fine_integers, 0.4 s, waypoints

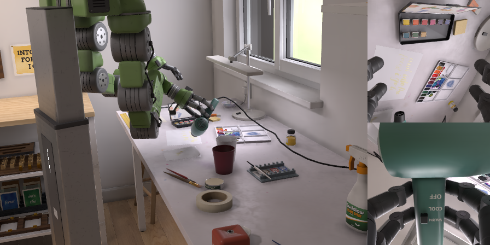R 478 -9 153, 63 -54 -56, 27 82 -50, 29, tips 18 -22 146, 18 23 146, -18 23 146, -18 -22 146. L 517 381 208, 43 -27 -86, 89 -3 45, 109, tips 19 63 147, 18 -62 147, -18 -63 146, -18 63 147. Base. Camera -527 -1574 649, 48 84 -27, 86 -51 -5
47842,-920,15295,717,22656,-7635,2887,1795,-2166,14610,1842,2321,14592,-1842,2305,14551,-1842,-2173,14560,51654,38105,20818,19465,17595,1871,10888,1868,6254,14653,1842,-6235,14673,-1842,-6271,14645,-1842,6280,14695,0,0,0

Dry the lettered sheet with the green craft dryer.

48260,-42,15363,694,22661,-7627,1424,1780,1039,13015,1942,-2379,11792,-1742,-2395,11651,-1742,2327,11660,51643,38118,20821,19466,17594,1877,10903,1863,6268,14649,1842,-6269,14666,-1842,-6255,14625,-1842,6311,14689,-17,-21,3
